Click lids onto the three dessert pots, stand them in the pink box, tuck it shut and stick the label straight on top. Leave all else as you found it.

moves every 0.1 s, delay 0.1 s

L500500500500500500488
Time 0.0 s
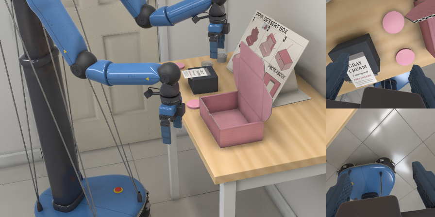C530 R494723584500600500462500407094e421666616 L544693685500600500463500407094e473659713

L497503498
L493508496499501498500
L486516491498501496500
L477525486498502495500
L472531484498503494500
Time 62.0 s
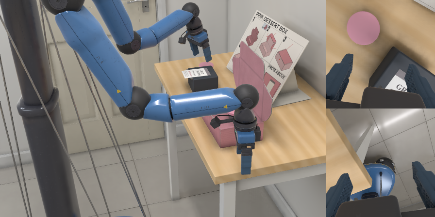C530 R548723539500600500497500400094e468666544 L532717730521597514554500416082e457669673

L500509520
L500504509
hold
hold
hold
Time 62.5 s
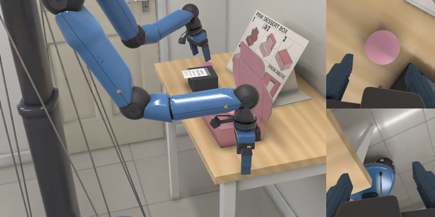C530 R548723539500600500497500400094e468666544 L532721741521597514554500416082e460667679

hold
L505507502
L510515505
L512522507
L513525507500501499500
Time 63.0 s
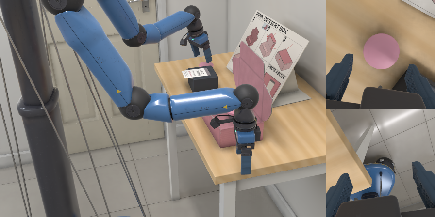C530 R548723539500600500497500400094e468666544 L534724742521597514554500416082e462666681

L510522505
L505516503500500500500
L501508501
hold
hold
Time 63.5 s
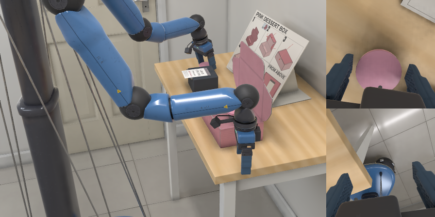C530 R548723539500600500497500400094e468666544 L539735744522597514554500416082e467662685

L499499500500500500460
L500500500500500500460
L500500500500500500460
hold
L499500500500500500460
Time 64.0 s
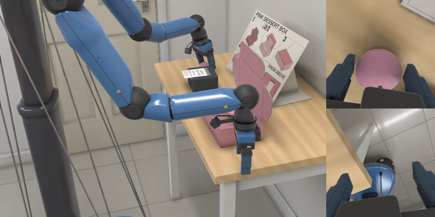C530 R548723539500600500497500400094e468666544 L539735744522597514554500416069e467662685

L499500500500500500490
L499500500500500500490
L500500500500500500490
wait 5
L500492500
L501483499
L506471494502499499500
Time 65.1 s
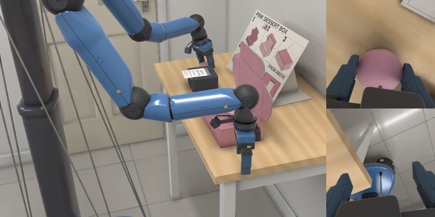C530 R548723539500600500497500400094e468666544 L539733744522597514554500416065e467662684

L511461488505498499500
L516460479507498500500
L517465470507499501500
L514470462505499502500
L508475458503499502500
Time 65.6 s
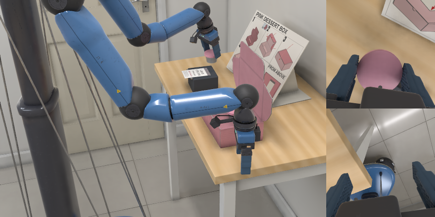C530 R548723539500600500497500400094e468666544 L545714735522595523556507417065e466665677

L502478456501500503500
L496480454500500504500
L492481453500500505500
L490482452500501505500
L491483452501502505500
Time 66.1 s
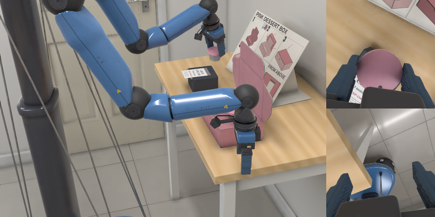C530 R548723539500600500497500400094e468666544 L545702710516595527556514418065e464668666

L492485452502503504500
L494487452503504503500
L494489451504505502500
L495493450503507501500
L497498449500508500500
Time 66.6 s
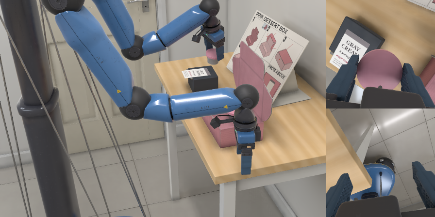C530 R548723539500600500497500400094e468666544 L541694683512594531550522416065e461670657

L498504448497509499500
L499509448495509498500
L501514449494508498500
L504517449493508498500
L506519450492507499500
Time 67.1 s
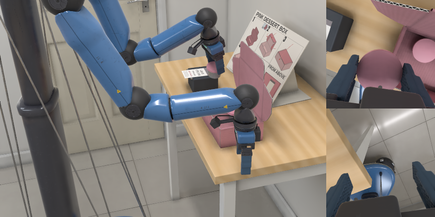C530 R548723539500600500497500400094e468666544 L540697655519595525536517408065e456672650

L508521452492507499500
L509522453493507498500
L508521456493506498500
L506515467494505498500
L504510479496503498500
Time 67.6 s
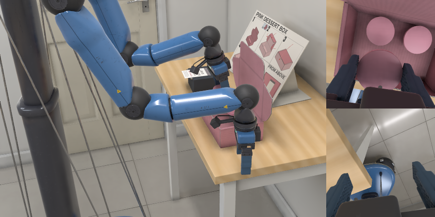C530 R548723539500600500497500400094e468666544 L544708628523597510525504403065e456671646

L502505491
L500501498
hold
hold
L500508500
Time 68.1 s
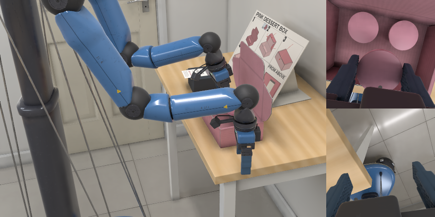C530 R548723539500600500497500400094e468666544 L545711623525597506522500402065e456671645

L500518500
L500529500
L499536500499501499500
L499535500
L500530501
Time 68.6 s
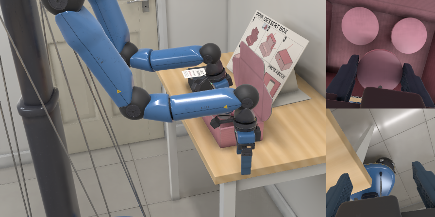C530 R548723539500600500497500400094e468666544 L545723623525597505522500402065e455672646

L500522500500500500500
L500514500500500500510
L499507500
L499502500
hold
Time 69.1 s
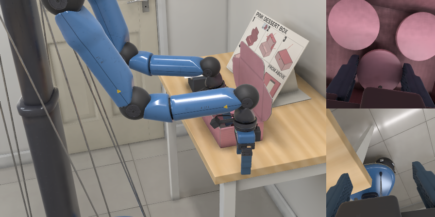C530 R548723539500600500497500400094e468666544 L545734623526597505521499402065e454672646

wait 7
L500499500
hold
hold
hold
R503496504501496500460 L499492500
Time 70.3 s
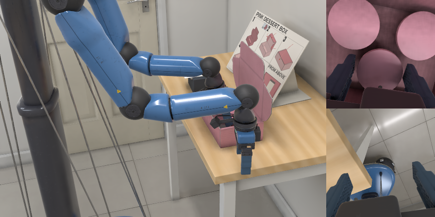C530 R548723539500600500497500400094e468666544 L545734623526597505521499402075e454672646

R507491510501490499460 L498481500
R512484518502482498460 L498468501500501500500
R516478525503475498500 L500459505499504500500
R519474529504471497460 L507465519497513498500
R520473530504469497460 L513476535494522495500
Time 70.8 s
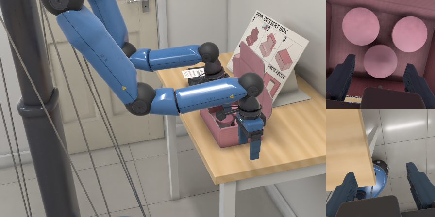C530 R554715548502600504529504404070e472664546 L545719624527596502516498401075e454672646

R520473531504469497467 L512484545493525495500
R519473532504469497500 L508487548494524495460
R519472531504469497500 L500489548494523495460
R518472530504469497500 L491489546494524495460
R517472530504469497500 L486488544493526493500
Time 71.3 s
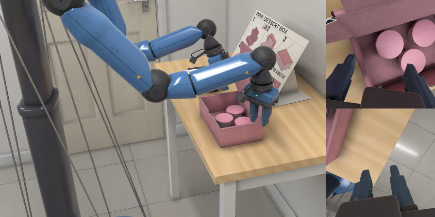C530 R565699566502599513579506439030e484656550 L548710650531592476470486406075e452673655

R516473530504469496500 L485488542492527491460
R516474532504469496500 L491488537492528489500
R515476533504470497500 L499488533492528488500
R513480533504471497500 L511487530492528487500
R510485531504472497500 L522486526492528486500
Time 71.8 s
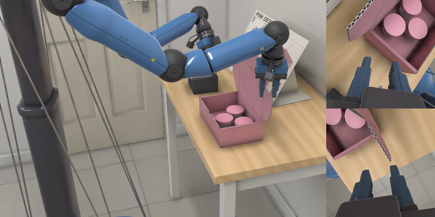C530 R574685583498598521600503494030e496644557 L544704671528580447424484437030e456671665

R506491523503479498500 L528486515492526486500
R503495514501488499500 L528487503493523487500
R501497506501495499500 L520490494494517490500
R499498501501498499500 L510494491496511493500
L503497493498505497500
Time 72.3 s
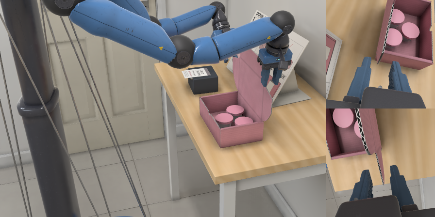C530 R577682593495597524598500522030e502636562 L557697675517565426403498476030e476659679

R499499499
hold
hold
hold
hold
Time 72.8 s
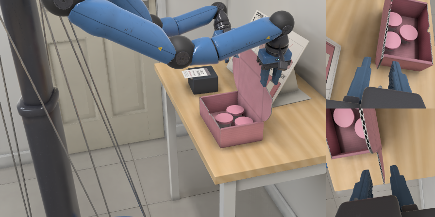C530 R576682592495597524597500522030e502636562 L557697674516564425402500478030e478658679

R499506500 L501503495
R498512501500501500494 L502507490501500499494
R498517503 L503511486
R499520505 L504513484
R499519504 L503513486
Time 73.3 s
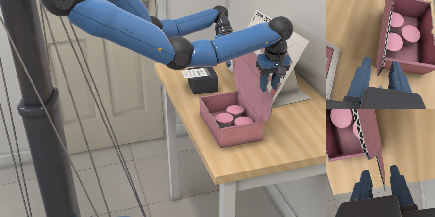C530 R576688593495597524598500522030e501637562 L559701669517565425402501478030e478659677

R499514503 L502509490
R499507502 L501504494
hold
hold
R500499500500500500476 L500500501500500500476
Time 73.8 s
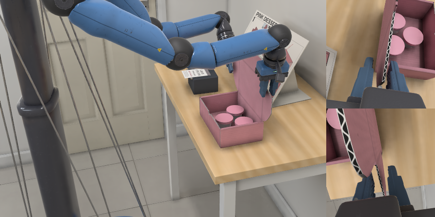C530 R576693595495597524598500522024e501637563 L560704665517565426402500478024e478660675

L500500500
hold
hold
hold
hold
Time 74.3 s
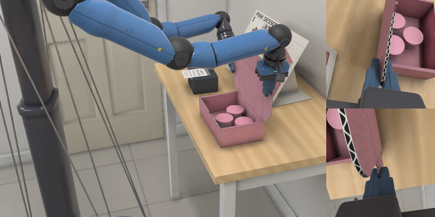C530 R576693595495597524598500522003e501637563 L560704665517565425402500478007e478660675

L499499500500499500500
R499499500500504500500 L499499500500496500500
R498499499500508500500 L498500500500492500500
R496500499500512500500 L495500499500488500500
R495499499500515500500 L493500498500485500500
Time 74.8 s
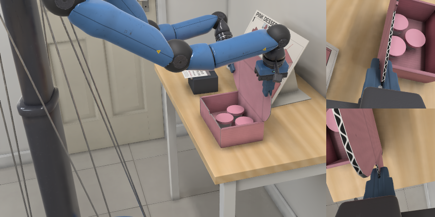C530 R575693595497597524599500513002e500639562 L559704665523565427405500470006e475662674

R495499499500517500500 L493500497500484500500
R496500500500517500500 L494500497500483500500
R497499500500517500500 L495500497500483500500
R496499500500517501500 L495500496500483500500
R496500501500517501500 L495500496500483500500
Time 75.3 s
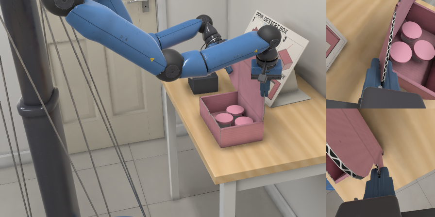C530 R573693595505597524598500482002e494646562 L556704663545564438419500442006e459670667

R496500501500517500500 L495500496500483500500
R496499501500517500500 L495500495500483500500
R496499502500517500500 L496500495500483500500
R497500502500517500500 L496500495500483500500
R496500502500517500500 L496500495500484500500
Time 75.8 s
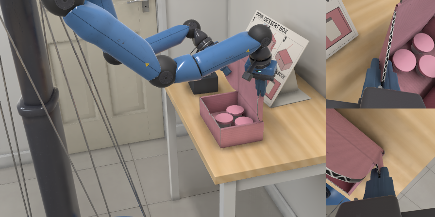C530 R571693595512597521587500451002e489651562 L554704661563564456442500418006e444674659

R496500502500517500500 L496500494500484499500
R496500502500517499500 L497500494500483499500
R495500502500517499500 L497501494500483498500
R495500503501517498500 L497501494501484498500
R495500503501517498500 L497501494500484498500
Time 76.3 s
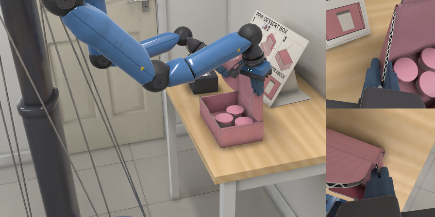C530 R569693596521596517566499425002e484655563 L552704658575563479472501404006e432675654

R495500503501516498500 L497502494500484497500
R494501502502516497500 L496502494500484496500
R492502502503516496500 L496503494500484495500
R491502502503515494500 L495504494500485493500
R490502501503514493500 L495504494500486492500
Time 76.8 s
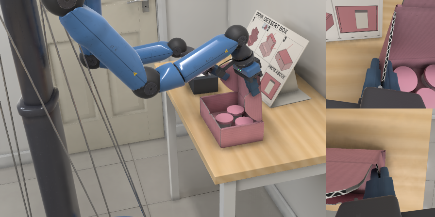C530 R566694597532594512540498408002e476660563 L550705655583556504503502400006e422675654

R489504500504513492500 L494505494500487491500
R489505500505511491500 L494506494500488490500
R490505500504508491500 L495505496500492490500
R491504500503504493500 L495505498501495492500
R492504499503503493500 L496505498501497493500
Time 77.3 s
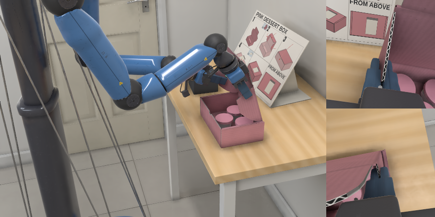C530 R560696598550586511520500402002e462668561 L547708652589540521523500403006e418674657

R493504499503502493500 L496505498501498493500
R493505499502501493500 L496505499501498493500
R492505499502501493500 L496505499501498493500
R492506499502501492500 L495506500502499493500
R492506499502501492500 L495506500502499493500
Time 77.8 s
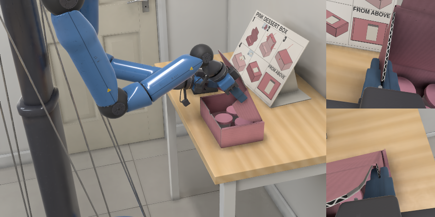C530 R556698597562577513517502402002e451672556 L545710651594525525526498404006e417674658

R493506498502500492500 L496506500502499493500
R493506498502500493500 L497506499502499493500
R493506498502500493500 L497506500502499493500
R493506499502500493500 L497506500502500493500
R494507499502500492500 L497507500502500493500
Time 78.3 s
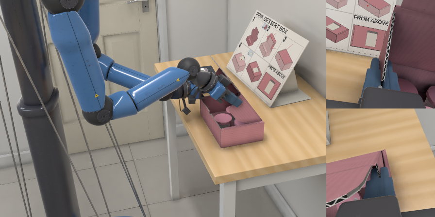C530 R552702596574566515518503402002e440674551 L544713651596509526526497404006e418674658

R494507499502500493500 L497506500501499493500
R496504499501500496500 L498504500501500496500
hold
hold
hold
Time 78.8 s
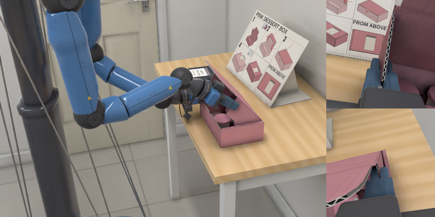C530 R550704596579558517518503402002e433675548 L543715650597500525525497403006e421674657

R500500500500500501518
hold
hold
hold
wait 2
R496497500
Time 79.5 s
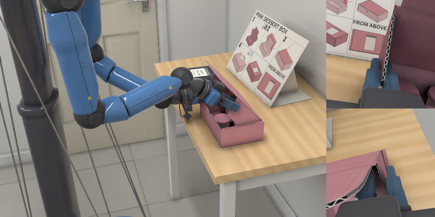C530 R550704596579559517518504402020e434675548 L543715650597500525525497403006e420674657

R491492498
R484486496499498500538
R477479495498495501500
R475475493495488503500
R477473491490479504500
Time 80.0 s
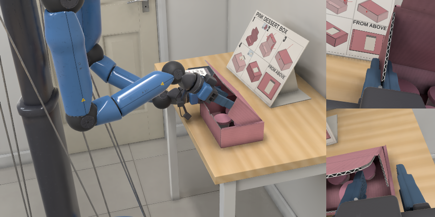C530 R542696594577560520524501403055e428675546 L543715650597500525525497403006e421674657

R482470492488473504500
R488467495488470502500
R497468502489469501500
R506471511489468501500
R515474520490468502500
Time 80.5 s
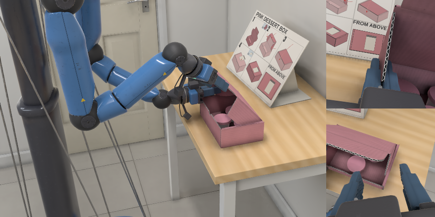C530 R535679592558570542570485430058e431675546 L543715650597500526526497403006e421674657

R521480527491468502500
R522488531492469502500
R521495533492469503500
R518502533492469502500
R513509530492470501500
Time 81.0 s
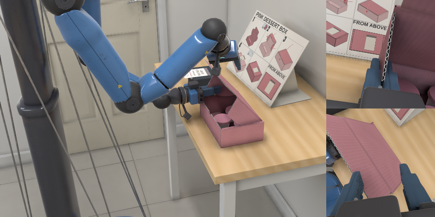C530 R546672608524580555597481486058e463668556 L542715650597500526526497403006e420674657

R507512524494476501500
R503510515496484501500
R501506507497491501500
R501502502
hold
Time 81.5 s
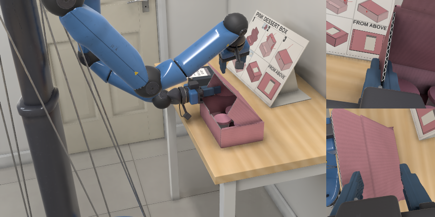C530 R549677618503585552596483521058e478659563 L542715650597500525525497403006e420674657

R500501500
hold
hold
R495504499500499499500
R489510497
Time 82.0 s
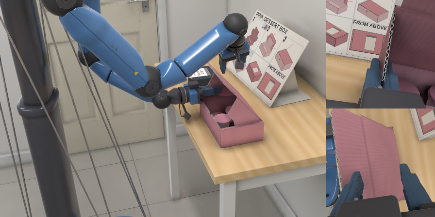C530 R549678618504585552596483521058e478659563 L542715650597500526525497403006e420674657

R485515496500499501500
R483519496500500502500
R486523497499500503500 L501500500
R490527498499500503500
R497529500499500503500
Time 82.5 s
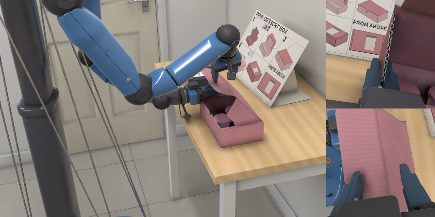C530 R541687616501586551596485522058e470664561 L542715650597499526525497403006e421674657

R503529501499500503500
R510527502500500503500
R514523504500500501500
R515516504501500494500
R515509503502500487500
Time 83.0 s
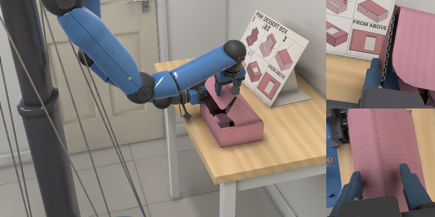C530 R545700617498586551597489522058e472663561 L543715650597500526526497403006e421674657

R513504502503500483500
R511500503504500484496
R506499502 L499500499499500500500
R500500500500501501500
R495501499498501509500
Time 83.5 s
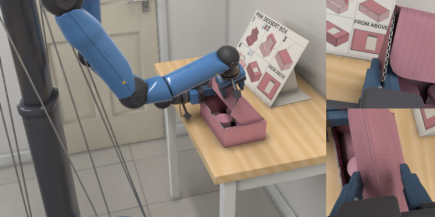C530 R550701618515582555593469522058e467666559 L543715651596501527527498404006e421674657

R492501499497500514500
R492500499497500514500
R494500499497500511500 L499500499499501499513
R495501499
R497501500500500502500
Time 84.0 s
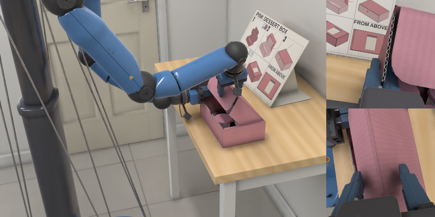C530 R546701617498586550597490522056e473662561 L543715651596500526526498404006e421674657

hold
hold
R499501500
L499500500
L492500498
L483499496
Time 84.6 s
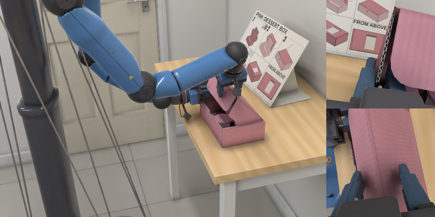C530 R546701617497586551597490522056e473662561 L542715650597500526526497403019e421674657

L471498492
R499502500 L462497490
R496505499501500496500 L467498492
R493510499502500492500 L479499495500500500500
R491514498503500487500 L490499497
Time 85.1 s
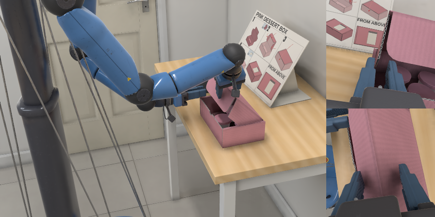C530 R545703617501586552597486522056e471663561 L526714646597500526526497403019e411672665

R490517498504500484500
R490519498504500483500
R491519499504500483503
R493519499503500484500
R494518499502500488500
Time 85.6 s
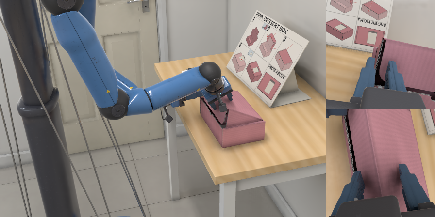C530 R540712615526578557588456520055e452672554 L525714646597500526526497403019e411672667

R495512499500500500500
R495507499497500512503
R496506499496500517500
R496508499496500518500
R496512499496500518500 L500500500
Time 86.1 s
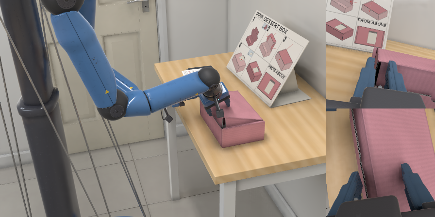C530 R537717615517582555592466521062e451672554 L525714646597500526526497403019e411672667

R496514499496499516500
R497514499497499510500
R498510499499500504500
R499505499
hold
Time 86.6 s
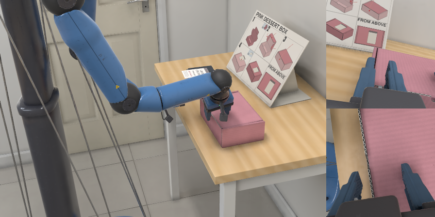C530 R536723615501585552596485522062e460669557 L525714646597500526526497403019e411672667

R499498500
R500495500
R501492500
R501491500
hold
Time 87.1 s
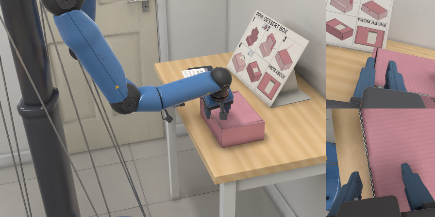C530 R536721614501586552596485522062e460669557 L525714646597500526526497403019e411672667

hold
hold
R500494500 L502499502502500504516
R499489498 L504499505505501509500
R499490492 L504499508506502511500
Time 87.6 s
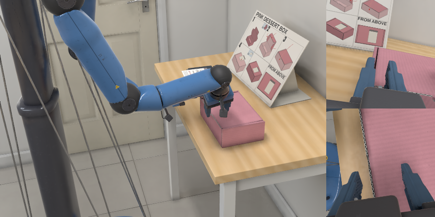C530 R536718614501586552596485522062e460669557 L525714646597504526526500403019e410672667

R499494485 L505499509507502512500
R499496482 L505498509507502513500
R499497482 L505498509507502513500
R500499481 L505499511508503513500
R500501481 L506499514509504513500
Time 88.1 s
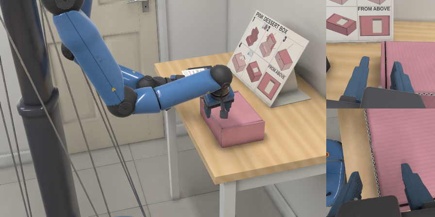C530 R535715606501586552596485522062e458670554 L528713651594524524519519404035e404670665

R500501481 L506498515510505513500
R499501482 L505498514510505513500
R499501487 L504498513508504511500
R500500493 L504499511507505509500
R500500496 L503500511507505508500
